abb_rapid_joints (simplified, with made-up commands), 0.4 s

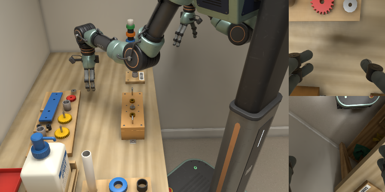R joints -1 -7 115 -8 -114 -93, 395 -212 188, 0 0 -100, 0 100 0, 126, tips 0 -75 146, 12 74 147, -12 74 147. L joints 17 8 75 7 -93 139, 505 300 92, -1 1 -100, 77 -63 -1, 75, tips 0 47 146, 12 -46 147, -12 -46 146. Torso joints 872. Base. Camera -387 812 751, 59 -55 -59, -68 -73 1
T_ROB_R: MoveAbsJ [-1.3,-6.9,115.3,-7.6,-113.8,-93.2], v10, fine, tool0;
T_ROB_R: g_MoveTo 126.1;
T_ROB_R: Set_thumb [0.0,-74.9,145.6];
T_ROB_R: Set_index [11.5,73.7,146.7];
T_ROB_R: Set_middle [-11.5,73.7,146.7];
T_ROB_L: MoveAbsJ [16.7,8.1,75.3,7.4,-92.6,138.6], v10, fine, tool0;
T_ROB_L: g_MoveTo 75.5;
T_ROB_L: Set_thumb [0.0,46.8,145.7];
T_ROB_L: Set_index [11.5,-45.8,146.6];
T_ROB_L: Set_middle [-11.5,-45.8,146.4];
Set_torso [871.7];
Set_base [0.0,0.0,0.0];

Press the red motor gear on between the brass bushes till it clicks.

T_ROB_R: MoveAbsJ [-1.3,-6.9,115.4,-7.5,-113.9,-93.2], v10, fine, tool0;
T_ROB_R: Set_index [11.5,73.6,146.8];
T_ROB_R: Set_middle [-11.5,73.6,146.8];
T_ROB_L: MoveAbsJ [18.8,8.0,72.2,7.1,-91.4,141.9], v40, fine, tool0;
T_ROB_L: g_MoveTo 76.1;
T_ROB_L: Set_thumb [0.0,47.1,145.7];
T_ROB_L: Set_index [11.5,-45.9,146.6];
T_ROB_L: Set_middle [-11.5,-46.2,146.4];
